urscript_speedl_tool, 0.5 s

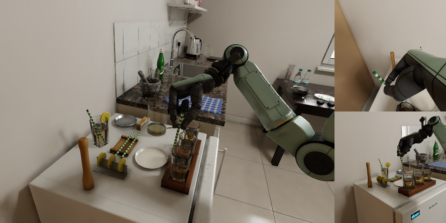R 56 268 466, -15 74 -65, -97 1 23, 0, tips 18 43 148, 23 64 150, 8 54 77, -14 52 68. Camera 527, 4 45 89, 100 -9 0

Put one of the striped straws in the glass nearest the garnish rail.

speedl(in_tool([0.014, -0.029, 0.006, 0.04, 0.12, 0.00]), a=5)
rq_move(254)
set_thumb([0.000, -0.008, 0.002])
set_index([-0.002, 0.009, 0.002])
set_middle([0.000, 0.000, 0.000])
set_ring([0.000, 0.000, 0.000])
